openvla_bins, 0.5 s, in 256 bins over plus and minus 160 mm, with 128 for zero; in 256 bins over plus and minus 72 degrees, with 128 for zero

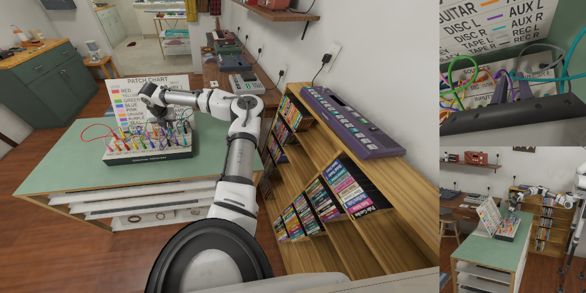R -257 -98 733, -3 41 91, 99 -11 8, 22. Base. Camera 1358, 0 -66 -75

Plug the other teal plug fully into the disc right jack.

127 137 146 131 128 128 45 128 128 128
